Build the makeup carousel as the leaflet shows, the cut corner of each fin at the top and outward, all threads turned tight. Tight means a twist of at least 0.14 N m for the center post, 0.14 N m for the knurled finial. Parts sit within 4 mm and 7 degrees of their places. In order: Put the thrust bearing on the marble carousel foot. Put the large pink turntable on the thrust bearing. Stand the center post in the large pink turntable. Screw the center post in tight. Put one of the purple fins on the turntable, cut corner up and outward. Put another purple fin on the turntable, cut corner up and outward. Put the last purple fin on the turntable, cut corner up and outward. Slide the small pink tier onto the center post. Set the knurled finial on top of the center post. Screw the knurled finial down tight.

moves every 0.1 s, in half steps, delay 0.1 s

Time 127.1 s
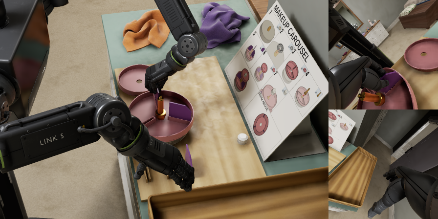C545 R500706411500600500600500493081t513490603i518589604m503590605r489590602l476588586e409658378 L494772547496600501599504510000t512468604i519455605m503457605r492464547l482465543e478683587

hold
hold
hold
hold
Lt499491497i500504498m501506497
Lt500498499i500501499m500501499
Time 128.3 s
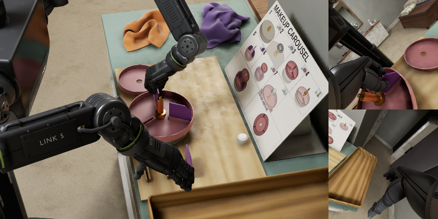C545 R500706411500600500600500493081t513490603i518589604m503590605r489590602l476588586e409658378 L494772547496600501599504510006t511471604i519452605m503454605r492464547l482465543e478683587

Li501496500r500501503l500502504
L498498501m502497500r500502505l500501503
L498488501r500501503l500500502
L498476501i500499500r500500503l500500501
L497454502r500500502l500500501
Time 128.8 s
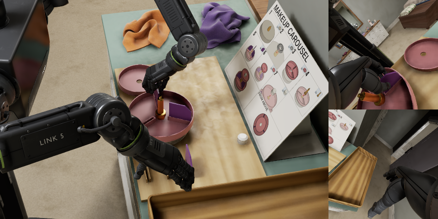C545 R500706411500600500600500493081t513490603i518589604m503590605r489590602l476588586e409658378 L494771547496600501599504510015t512475604i520447605m505446605r492465552l482467547e478682587

L499440498500494500500t500502500i500498500m500498500l500500501
L505436485500472500500r500500501l500500501e486468511
L512444466500446500500r500500501l501500501e486484516
L519462452502420499500l501500501e483516532
L523480443502404499500l500500501e476548551
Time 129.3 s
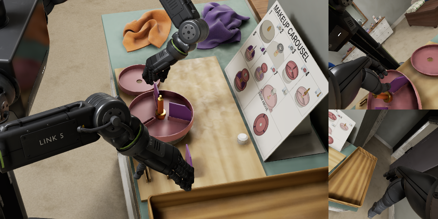C545 R500706411500600500600500493081t513490603i518589604m503590605r489590602l476588586e409658378 L495759544497600501596503529019t512477604i520445605m505444605r492465554l482467548e474678591

L525492439500396500500r500501501l500500501e473566555
L525498439499392498500l500500501e472554549
L525500439499390498500e477526534
L526500436498390497500e480508525
L525504434498390497500e489494512
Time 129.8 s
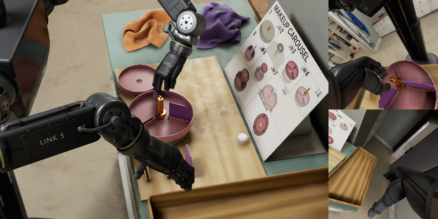C545 R500706411500600500600500493081t513490603i518589604m503590605r489590602l476588586e409658378 L501758530497600500547501588019t512477604i520445605m505444605r492466556l482467550e469686600

L525508434498394497500e501480494
L521510444498408497500e510468482
L517510452496424498500e518452465
L512512459498436497500e526430441
L511510465499442498500e529418422
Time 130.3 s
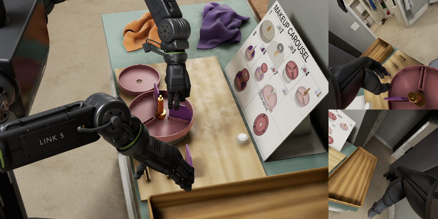C545 R500706411500600500600500493081t513490603i518589604m503590605r489590602l476588586e409658378 L506760518499600499479500598019t512477604i520445605m505444605r492466556l482467550e472678595

L507508470500450500500e525448439
L503508472498456501500
L506508472497458499500
L509508477499456498500
L514508477501452497500
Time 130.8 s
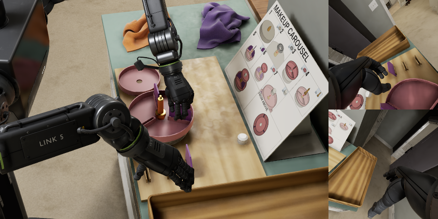C545 R500706411500600500600500493081t513490603i518589604m503590605r489590602l476588586e409658378 L508762511499600499445500584019t512477604i520445605m505444605r492466556l482467550e475679590

L517514463501434497500
L521522447499412498500
L526526436499398498500e550570411
L526526433500392500500e553548378
L525526432502392499500e547524351
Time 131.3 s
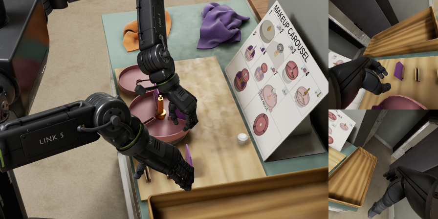C545 R500706411500600500600500493081t513490603i518589604m503590605r489590602l476588586e409657378 L514767500499600499405499532019t512477604i520445605m505444605r492466556l482467550e484693577

L520528438502398499500e537504342
L513534454502424499500e522498363
L508534471502452499500e510504408
L502526489502476499500
hold
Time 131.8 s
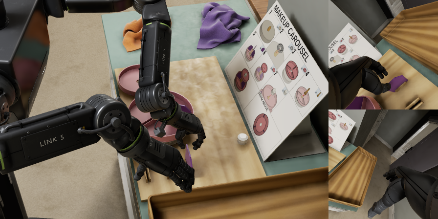C545 R500706410500600500600500493081t513490603i518589604m503590605r489590602l476588586e409658378 L517773490499600500402499481019t512477604i520445605m505444605r492466556l482467550e488694553

hold
hold
hold
L497510502499502498500
L496522505
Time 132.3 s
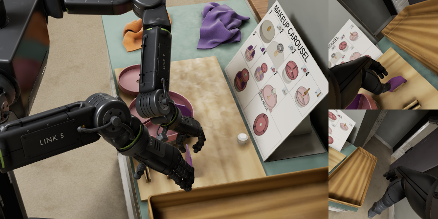C545 R500706411500600500600500493081t513490603i518589604m503590605r489590602l476588586e409658378 L517774490500600500402500479019t512477604i520445605m505444605r492466556l482467550e488695552

L496532505
L498534504
L499530503
L499524503t500497500i500502500m501503500
Lt500495500i500504500m501505500
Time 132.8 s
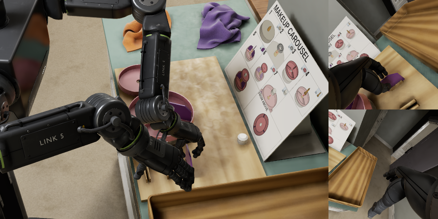C545 R500706411500600500600500493081t513490603i518589604m503590605r489590602l476588586e409658378 L517781490500600500402500480019t512477604i520445605m505444605r492466556l482467550e488700551

L497504502m500505500
L497500502t500495500i500504500m500506500
Lt500496500i500504500m500506500
Lt500496500i500504500m500506500
Lt500496500i500504500m500506500
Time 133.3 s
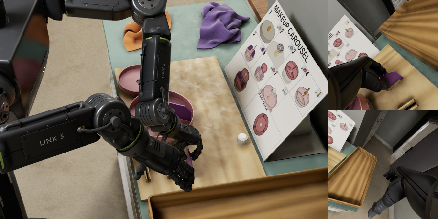C545 R500706411500600500600500493081t513490603i518589604m503590605r489590602l476588586e409658378 L517782490500600500402500480004t513469605i520451605m506454606r492466556l482467550e488700551

Lt500495500i500504500
Lt500500499i500504500m500501499
Lt500500499i500505500
Lt501492497i499502499m499505497
Lt501485496i499503498m499508497r500500498l500500498
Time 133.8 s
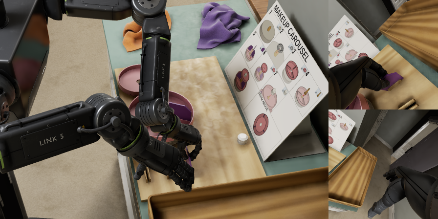C545 R500706411500600500600500493081t513490603i518589604m503590605r489590602l476588586e409658378 L517782490500600500402500480002t512470605i520456606m506455605r492466556l482467550e488700551

L497496502t502481493i498504497m499509496
L497478502t502483494i499506497r500500497l501500498
L494458506502504499500m499510495l501499498e502468506
Re503500501 L487434513502512499500t502485494r500500498e500448526
L476422525500522500500r500500498l500500498e496426543
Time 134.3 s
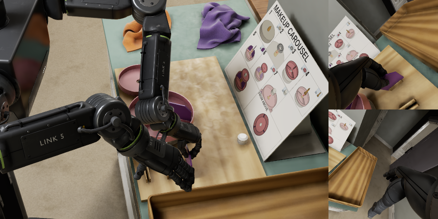C545 R500706411500600500600500493081t513490603i518589604m503590605r489590602l476588586e409658378 L517778490500600500402500481000t513467604i520455605m505456606r492466553l482466547e488696553

L457420544500538500500e489420571
L441428559500554500500t501485494r500500498l500500498e478422599
L426446573501568502500e467438619
L417464582501576502500r500500498l500499498
L412480585499580503500e439490653
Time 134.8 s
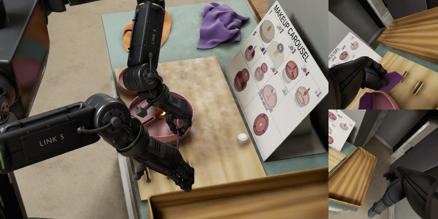C545 R500706411500600500600500493081t513490603i518589604m503590605r489590602l476588586e409658378 L504763503501600500402501522000t513467604i521455605m505456606r492467550l482466544e483681574

L412488585499580503500e421524662
L413494584499580503500r500499499l500499499e404540658
L419498578501574502500e398542638
L438512559500556500500e418544595
L460526535500534500500e448544559
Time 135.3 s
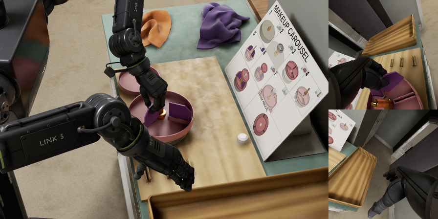C545 R500705411500600500600500493081t513490603i518589604m503590605r489590602l476588586e409658378 L487762520500600500429500570000t513467604i521455605m505456606r492466548l482465543e465688605

L482524516498516501500r499499499e472536527
L493514504e491516508
Le498504501
hold
hold
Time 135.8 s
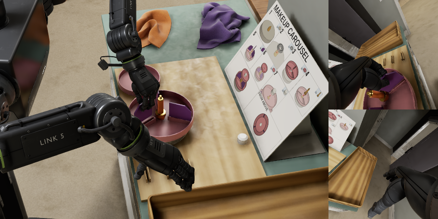C545 R500706411500600500600500493081t513490603i518589604m503590605r489590602l476588586e409658378 L485765521500600500434500575000t513467604i521455605m505456606r491465547l482465543e461692609

L498504501502508496500
L497508499503514493500
L499506498503514493500
hold
hold
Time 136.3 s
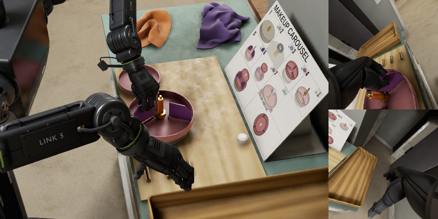C545 R500706411500600500600500493081t513490603i518589604m503590605r489590602l476588586e409658378 L485766521503600501439501580000t513467604i521455605m505456606r491465547l482465543e462692608

hold
L497506502501502497500
L498512501500502496500
L498518501
L498522501
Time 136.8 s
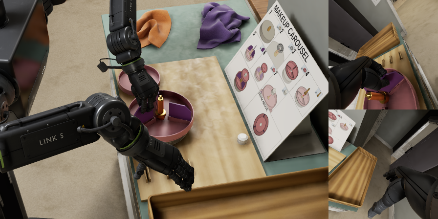C545 R500706411500600500600500493081t513490603i518589604m503590605r489590602l476588586e409658378 L485768521504600501440502580000t513467604i521455605m505456606r491465547l482465543e462693608

L498524501t500485494i498507497r500499499
L498522501
hold
hold
hold
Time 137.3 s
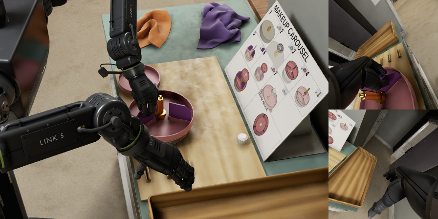C545 R500706411500600500600500493081t513490603i518589604m503590605r489590602l476588586e409658378 L485772521505600501440502580000t512467604i520455605m505456606r491464547l482465543e462696608

hold
Lt500492498i499503499m500505498
L498500501t501500500i500501500m500501500
Lt500501500i500499500m500499500
Lt500501500i500498500m500498500
Lt500501499i500497499m500497499
Lt500502500i500497500m500497500
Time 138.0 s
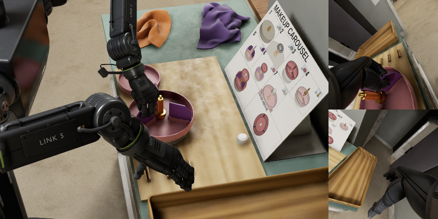C545 R500706411500600500600500493081t513490603i518589604m503590605r489590602l476588586e409658378 L485772521505600501440502580003t513470605i520453605m505454606r491464547l482465543e462696608

Lt500506499i500493500m500492499r500501503l500501503
Lt500505500i500495501m500493500
Lr500502506l501502505
L497498499r500500504l500501503
L497488499r500500502l500500502
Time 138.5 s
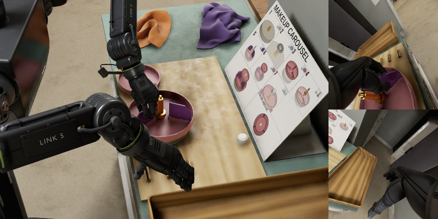C545 R500706411500600500600500493081t513490603i518589604m503590605r489590602l476588586e409658378 L485772521505600501440502580015t513475604i520447605m505446605r491466551l482466547e462696608

L497476502r500500502l500500501e494490506
L497454502l500500501e485484510
L498440508t500501500i499499500m500499500e477476517
L502434529498500497500r500500502l500500501
L505442561495498496500
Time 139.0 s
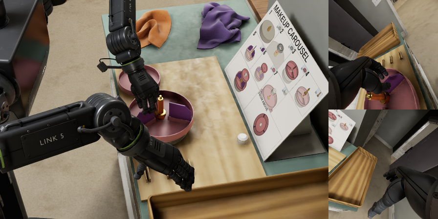C545 R500706411500600500600500493081t513490603i518589604m503590605r489590602l476588586e409658378 L485764522505600501440502580017t513475604i520447606m505446606r491466554l481466548e458692611

L509464596490498495500i500499500l501500501e372510575
L509486622486498492500e338532577
L503506638485496491500
L493518642485496491500l500501501
L485526640486496490500
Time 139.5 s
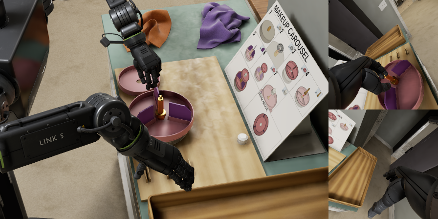C545 R500705411500600500600500493081t513490603i518589604m503590605r489590602l476588586e409658378 L487759544510599492439512578018t513476604i520445606m505445606r491466555l482467549e424697626

L479532634486496490500
L466546626487496491500
L458560620488498493500
L450570615490498492500
L443572612489498490500
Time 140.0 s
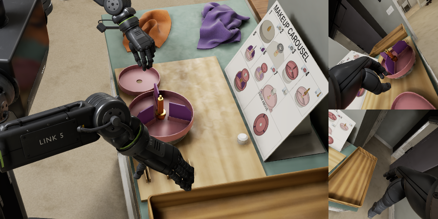C545 R500706411500600500600500493081t513490603i518589604m503590605r489590602l476588586e409658378 L481768572516597482438524575018t513476604i520445606m505445606r491466556l482467550e397703625

L437570606487498491500
L435566596487498491500
L444554576490498492500e442562461
L459540555494498494500e462548470
L477522531
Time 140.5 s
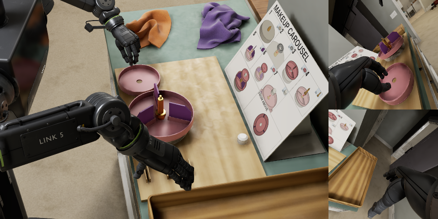C545 R500705411500600500600500493081t513490603i518589604m503590605r489590602l476588586e409658378 L469782593523594474439535571018t513476604i520445606m505445606r491466556l482467550e381717617

L489510512
hold
hold
hold
hold
hold
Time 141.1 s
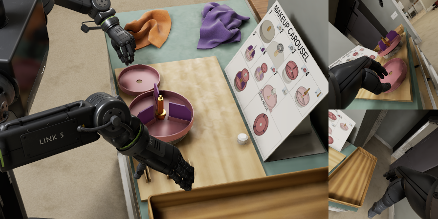C545 R500705411500600500600500493081t513490603i518589604m503590605r489590602l476588586e409658378 L467785596523593473438536570018t513476604i520445606m505445606r491466556l482467550e380718616

hold
L501500497
hold
hold
L498498501
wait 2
L500512500
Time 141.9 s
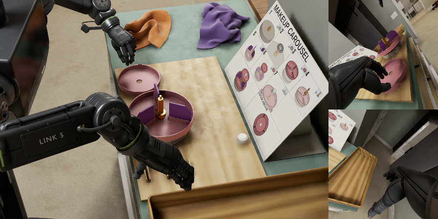C545 R500706411500600500600500493081t513490603i518589604m503590605r489590602l476588586e409658378 L467785596523593473439536570018t513476604i520445606m505445606r491466556l482467550e380718616

L500522500499502498500e501526490
L498530501e487586454
L498534501e484600441
L499532498e492586446
L499524498t500497500i500504500m500503500e499552465
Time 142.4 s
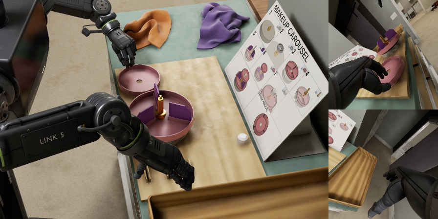C545 R500705411500600500600500493081t513490603i518589604m503590605r489590602l476588586e409658378 L467791596524593472440537571018t513476604i520445606m505445606r491466556l482467550e378732609

L499514498501498502500t500495500i500506500m500506500e499528479
Li500506500
Lt500495500i500506500m500506500
L498498501t500496500i500506500m500506500
Lt500496500i500506500m500506500
